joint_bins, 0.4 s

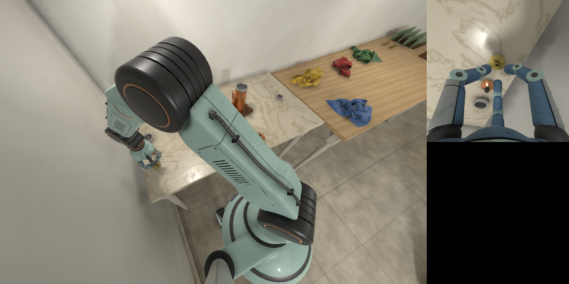R joints -39 39 98 -4 40 -38, 398 333 74, 0 0 -100, 16 99 0, 28, tips 0 -22 147, 19 11 147, -19 11 147. Torso joints 314. Base. Camera 25 182 701, 47 -22 -86, -42 -91 0

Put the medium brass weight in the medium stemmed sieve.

127 127 130 127 127 130 50 128 128 128 128 128 128 128 128 128 128 131 128 128
